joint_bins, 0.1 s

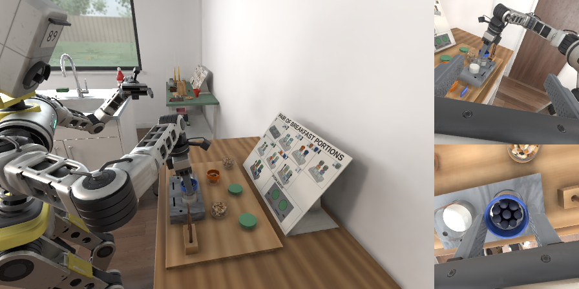R joints 93 60 -87 112 -97 91 70, 444 -268 118, 18 -6 -98, -31 -95 0, 55. L joints 41 41 -3 98 -50 89 -40, 409 183 312, -8 -99 -7, -99 7 8, 110. Torso joints 397. Base. Camera 226 -802 544, 47 77 -44, 86 -51 2

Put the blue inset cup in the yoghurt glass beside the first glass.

128 128 128 128 128 128 128 167 128 128 128 128 128 128 128 255 128 128 128 128
